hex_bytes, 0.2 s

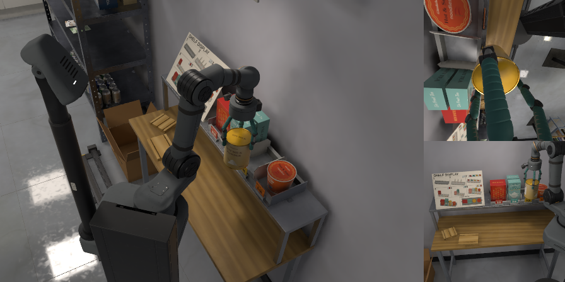R 144 1042 1120, -1 100 -1, -18 -1 -98, 106. Base. Camera 1512, 2 68 73, 100 -4 0

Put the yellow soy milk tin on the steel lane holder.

9157417488068099CF371800800800
